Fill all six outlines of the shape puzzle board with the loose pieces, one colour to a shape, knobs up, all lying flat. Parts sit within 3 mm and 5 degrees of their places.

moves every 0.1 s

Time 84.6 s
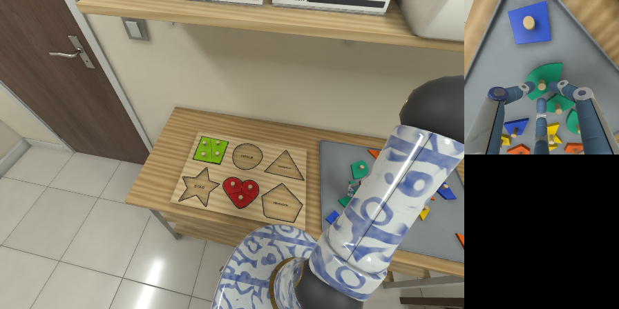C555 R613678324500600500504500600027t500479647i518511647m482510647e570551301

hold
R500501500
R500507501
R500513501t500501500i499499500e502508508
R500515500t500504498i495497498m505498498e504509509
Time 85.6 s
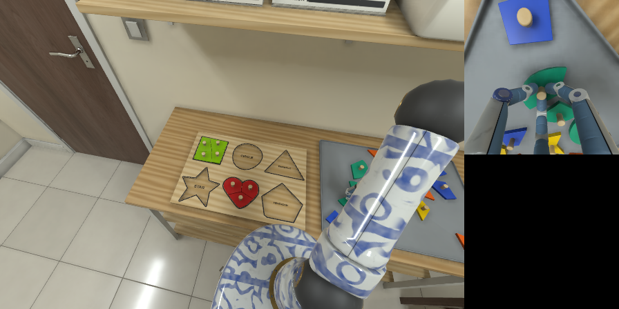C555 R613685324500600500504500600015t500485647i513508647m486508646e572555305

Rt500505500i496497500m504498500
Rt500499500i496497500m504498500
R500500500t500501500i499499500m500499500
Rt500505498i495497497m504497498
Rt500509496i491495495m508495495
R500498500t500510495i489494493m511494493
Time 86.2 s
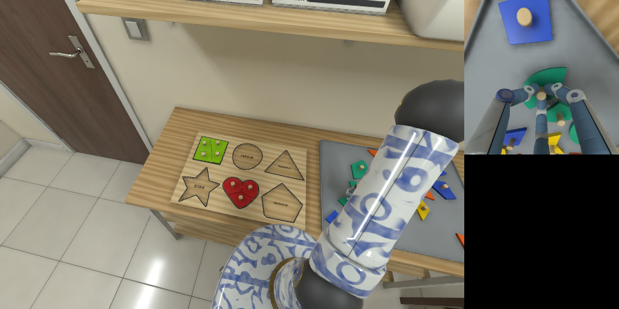C555 R613685324500600500504500600009t500488647i510506647m489506646e572555304

R500487500
R498475501i490493494
R489469505500503499500
R478470510500505500500m510494495
R463481517500508500500
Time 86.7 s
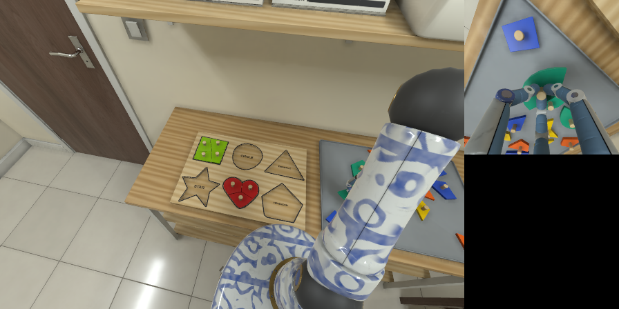C555 R606672327500600501509499600008t500488646i510506646m489506646e564547300

R450493523499511500500
R441499527499512500500
R440500528500513500500
R440500528500513500500
R440500528500513501500
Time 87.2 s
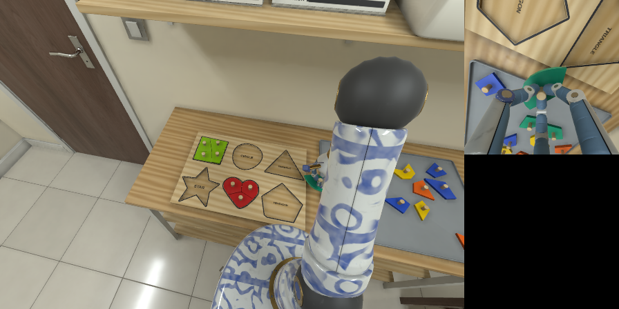C555 R575671341501600500532500595008t500488646i510506646m490506646e544545302

R439500528500513501500
R439499528500513500500e460506504
R440499528500513500500e460509504
R440500528501513500500e463511503
R440500528501513501500e465512503
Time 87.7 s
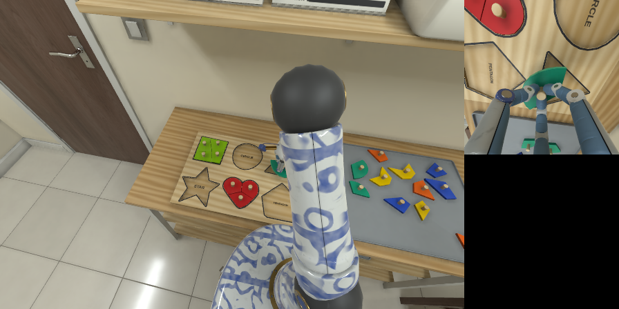C555 R546671355501600500551500586008t500488646i510506646m489506646e523549304

R440500528500513501500
R440500528500513501500
R441500527501513500500
R447502524501511500500
R457506520501509501500
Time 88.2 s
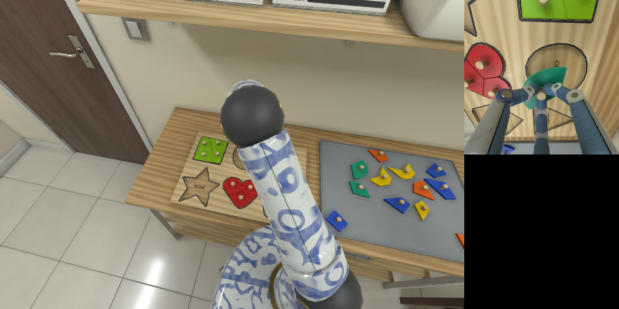C555 R512672370501600500571500571008t500488646i510506646m489506646e505558306

R474513513501506501500
R489517506
R497512502
hold
R501499500500501500500
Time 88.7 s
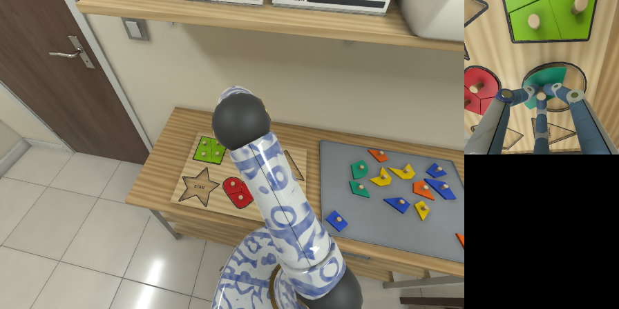C555 R507678372500600500573500568008t500488646i510506646m489506646e501564309

R501499500
R501500500500500500500
hold
R501505500500498500500
R502510500500497500500
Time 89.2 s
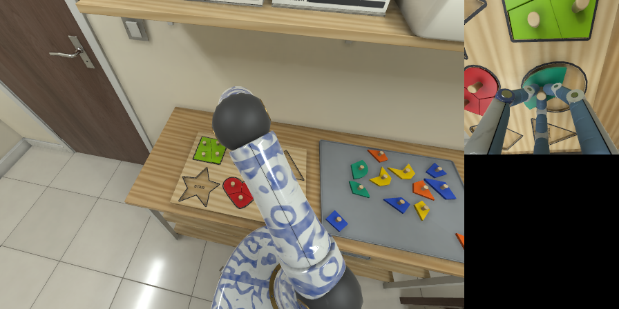C555 R507679372500600500572500569008t500488646i510506646m489506646e502564309

R502512500
R501510500
R499506499500499500500
R498503498
R499502498500499500500
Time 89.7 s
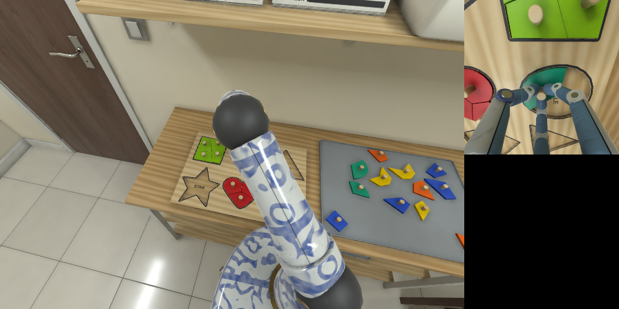C555 R507683372500600500571500570008t500488646i510506646m489506646e501567311

R500502499
hold
R500500500
hold
hold
R500500500t500504498i495496497m505497497
